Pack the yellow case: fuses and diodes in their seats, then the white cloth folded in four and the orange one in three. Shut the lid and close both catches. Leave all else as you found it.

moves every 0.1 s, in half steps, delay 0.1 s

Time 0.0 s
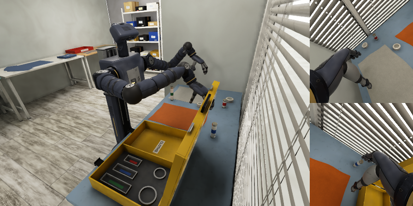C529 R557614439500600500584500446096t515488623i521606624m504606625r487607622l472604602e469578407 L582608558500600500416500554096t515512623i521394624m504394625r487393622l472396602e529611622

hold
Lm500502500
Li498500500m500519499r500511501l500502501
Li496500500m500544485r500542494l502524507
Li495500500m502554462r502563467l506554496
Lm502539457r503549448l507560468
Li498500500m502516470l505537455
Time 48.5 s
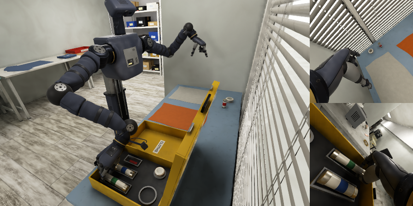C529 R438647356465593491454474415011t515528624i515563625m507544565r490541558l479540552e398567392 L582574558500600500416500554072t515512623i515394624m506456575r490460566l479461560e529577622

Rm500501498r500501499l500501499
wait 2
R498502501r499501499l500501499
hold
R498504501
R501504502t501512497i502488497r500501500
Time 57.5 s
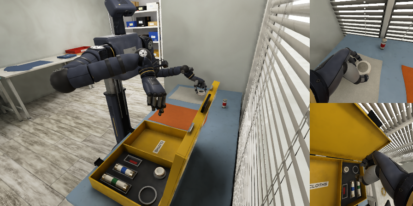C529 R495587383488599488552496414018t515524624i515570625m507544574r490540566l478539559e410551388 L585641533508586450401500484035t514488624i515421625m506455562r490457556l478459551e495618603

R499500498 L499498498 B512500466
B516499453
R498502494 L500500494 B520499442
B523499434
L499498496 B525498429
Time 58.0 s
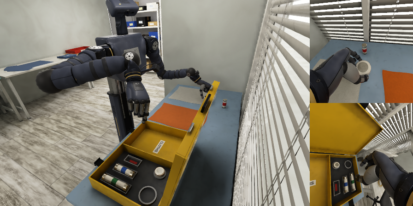C529 R478587370486599490538496407018t515524624i515570625m507544574r490540566l478539559e397551389 L590641504500586450400500499035t514488624i515421625m506455562r490457556l478459551e510619590

B526498424
R497502499 B526498425
B525498428
B523498433
R499498503 B521499440
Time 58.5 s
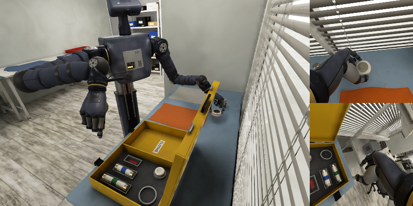C529 R443587355484599494511496401018t515524624i515570625m507544574r490540566l478539559e371551395 L588641453487587452404500527035t514488624i515421625m506455562r490457556l478459551e534619558

B517499451
L501498504 B513499461
R503498501 B509499474
L500496506 B504500489
R503498503 L502498506
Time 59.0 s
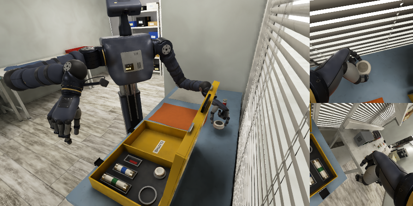C529 R423587350484599497496496400018t515524624i515570625m507544574r490540566l478539559e356551402 L581641427480587454409500541035t515488624i515421625m506455562r490457556l478459551e545619535

L502498506
hold
hold
hold
L490492502
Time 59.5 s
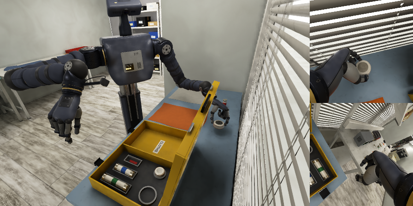C529 R424587351484599497496496400018t515524624i515570625m507544574r490540566l478539559e356551402 L581641428480586454409500540035t515488624i515421625m506455562r490457556l478459551e545619535

L481482505501502502500
L463466510503506501500
L446452510504508500500
L428442509505510502500
L418436504506512504500
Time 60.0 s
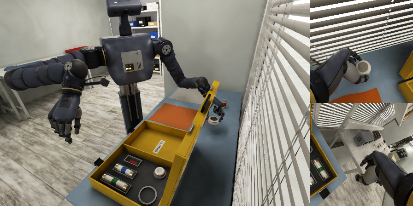C529 R424587351484599497496496400018t515524624i515570625m507544574r490540566l478539559e356551402 L572633430477587457410498544035t515487624i515421625m506455562r490457556l478459551e544618536

L413436498506512504500
L410440490506512504500
L408446478505512502500
L408452468505512502500
L408458457505512502500
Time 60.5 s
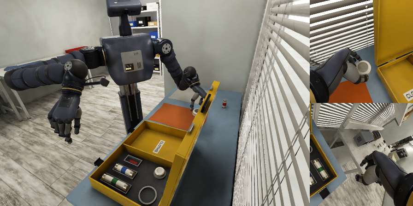C529 R424587351484599496496496400018t515524624i515570625m507544574r490540566l478539559e356551402 L548618427471589464415494553035t515488624i515421625m506455562r490457556l478459551e546620526

L409466450503512503500
L413474442503510503500e481504396
L416480434501508504500e473500399
L420486428501508502500e467496405
L423494425501508502500e466492414
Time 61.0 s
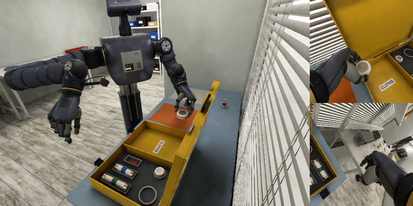C529 R424587351484599496496496400018t515524624i515570625m507544574r490540566l478539559e356551402 L525611412466589469421491560035t515487624i515421625m506455562r490457556l478459551e542622499

L425500420501508502500e490480420
L429506418498508501500e515466423
L437512415e527456427
L440516414496504501500e523450428
L444520412496504501500e513450430
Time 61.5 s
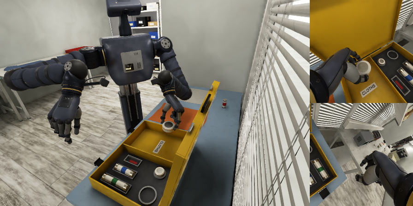C529 R424587351484599496496496400018t515524624i515570625m507544574r490540566l478539559e356551402 L506613390465589471424491565035t515487624i515421625m506455562r490457556l478459551e541615478

L448526411496504501500e488464438
L450530410496504501500e464478446
L451534409496502500500e451482453
L457538412493502498500e448482456
L459542413e449480458
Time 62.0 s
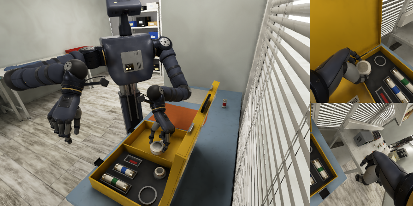C529 R424587351484599496496496400018t515524624i515570625m507544574r490540566l478539559e356551402 L492621365464588470426493567035t515487624i515421625m506455562r490457556l478459551e536606461

L461548412493500498500e461464451
L466550413493500498500e472448445
L474548422493500498500e471444447
L479542435493498498500e465450456
L486530454494498500500e469464469
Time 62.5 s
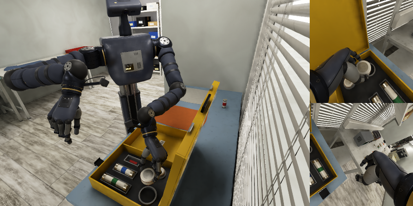C529 R424587351484599497496496400018t515524624i515570625m507544574r490540566l478539559e356551402 L483634343466588466427498568035t515487624i515421625m506455562r490457556l478459551e525595447

L493518472e476478482
L497508488498500501500e489490494
hold
hold
hold
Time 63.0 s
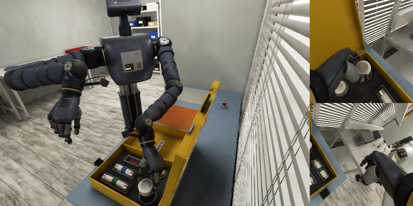C529 R424587351484599497496496400018t515524624i515570625m507544574r490540566l478539559e356551402 L482637337466587464427500568035t515487624i515421625m506455562r490457556l478459551e519590442

L501504502
L501510502e501496497
L501522502e500492496
L501530502e499490492
L501536502e495494493
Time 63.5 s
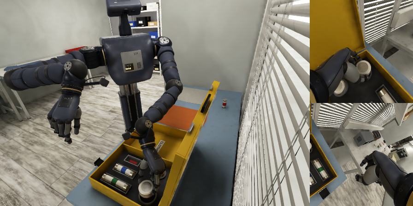C529 R424587351484599497496496400018t515524624i515570625m507544574r490540566l478539559e356551402 L482641338466587464427500568035t515487624i515421625m506455562r490457556l478459551e520589442

L500532500e491494493
L500526500e490494495
L501518502e494496496
L501510502
L501506502t502487499i501513498
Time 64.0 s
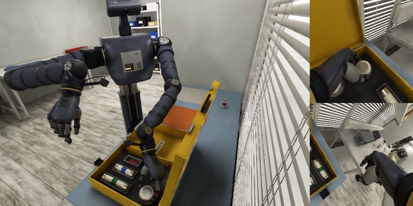C529 R424587351484599497496496400018t515524624i515570625m507544574r490540566l478539559e356551402 L482649338466587464427500568035t515487624i515421625m506455562r490457556l478459551e518587441

Lt500496500i500504500
Lt500501500i500499500
Lt500502500i500498500
Lt500503500i500497500
Lt500504500i500496500
Lt500503500i500496500m500501505r500502504l500500503
Lt500501500m500502507r500501504l500501503
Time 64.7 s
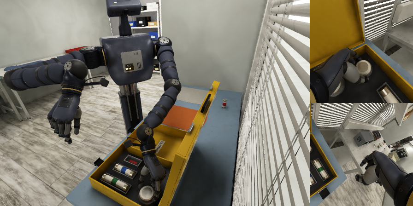C529 R424587351484599497496496400018t515524624i515570625m507544574r490540566l478539559e356551402 L482649338466587464427500568041t515492624i514416626m506455563r490457556l478459551e517588441

Lm500501508r500502507l501503504
Lm500500506l501502504
Lm500500504r500500503l500500503
Lm500500503r500500502l500499503
L500500500r500500502l500500502
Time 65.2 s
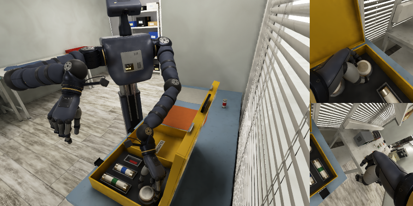C529 R424587351484599497496496400018t515524624i515570625m507544574r490540566l478539559e356551402 L482649338466587464427500568042t515492624i514414625m506457573r490459564l478461557e517588441

L500498500r500500502
L500492500
L500482500l501500501
L501466504
L504450509t500496500i500504500
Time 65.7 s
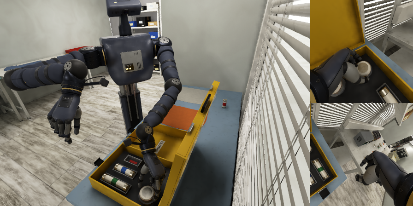C529 R424587351484599497496496400018t515524624i515570625m507544574r490540566l478539559e356551402 L482647338466587464427500568042t515492624i514414625m506457574r490460566l479461560e518587441

L511446528501500502500t500495500e561484502
L521448548501498504500i500504500e582484511
L532456571501498508500t500496500i500505500e599496528
L537462589502500510500t500497500
L545468598502500510500t500497500
